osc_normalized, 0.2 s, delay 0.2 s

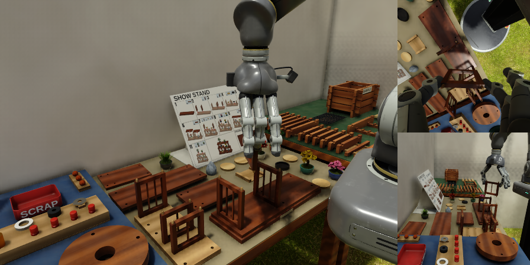R 386 23 266, 0 1 -100, -68 73 1, 85, tips 0 -57 176, 30 95 176, 0 51 178, -30 94 176. Base. Camera 61 625 524, 60 -72 -35, -78 -63 -3

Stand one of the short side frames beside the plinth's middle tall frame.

[-0.031, -0.253, -0.049, -0.001, -0.001, 0.327, 0.08, 0.000, 0.000, 0.000, 0.000, 0.000, 0.000, 0.000, 0.000, 0.000, 0.000, 0.000, 0.000, 0.000, 0.000, 0.000]
